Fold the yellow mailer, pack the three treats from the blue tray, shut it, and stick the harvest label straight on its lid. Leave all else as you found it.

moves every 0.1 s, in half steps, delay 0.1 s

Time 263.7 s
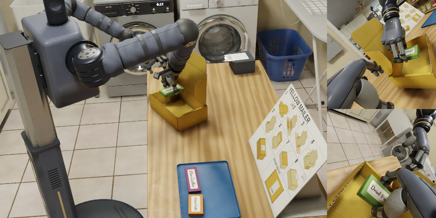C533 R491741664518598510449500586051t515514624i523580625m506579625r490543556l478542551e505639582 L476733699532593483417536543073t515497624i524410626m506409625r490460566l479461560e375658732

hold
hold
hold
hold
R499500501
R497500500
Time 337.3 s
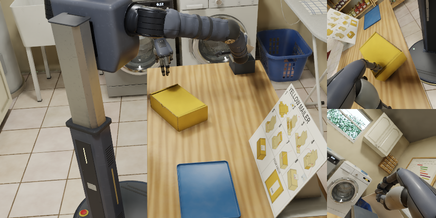C533 R575728746509561578507421561000t515543624i523553625m506554624r490540561l479539555e551664639 L479732702496599511467488594096t515512623i524396625m506394625r490460566l478461560e407654746

Rr500501497l500501498
L500500500
R500500500500500500500
Rr499501499l500501499
hold
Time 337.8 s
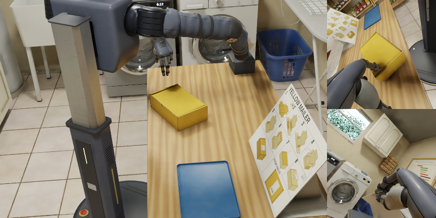C533 R575724745508562578506421561000t515543624i523553625m506554624r491541557l479540553e552662637 L479732702496599511467488594096t515512623i524396625m506394625r490460566l478461560e407654746

hold
Rr500502499l500501499
hold
hold
R500498500
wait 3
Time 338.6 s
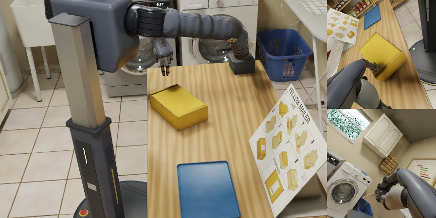C533 R575724745508562578506421561000t515543624i523553625m506554624r490543556l478542551e552662637 L479731702496599511467488594096t515512623i524396625m506394625r490460566l478461560e407654746

hold
hold
hold
Rt501514495
hold
hold
hold
hold
hold
R500500500
hold
hold
hold
hold
Rm500492496
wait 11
R484500482500498500500
R468498464500496500500
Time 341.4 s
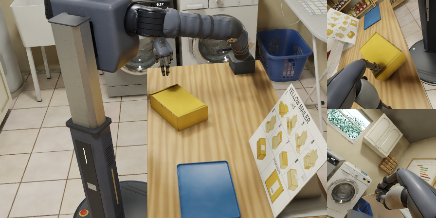C533 R575724745508562578506421561000t515543624i523553625m506554624r490543556l478542551e552662637 L479732702496599511467488594096t515512623i524396625m506394625r490460566l478461560e407654746

R455498449500494500500
R444500440500490500500e516482446
R438500432500490500500e515482441
R432500429500490500500e512484438
R429500426500488500500e509488441
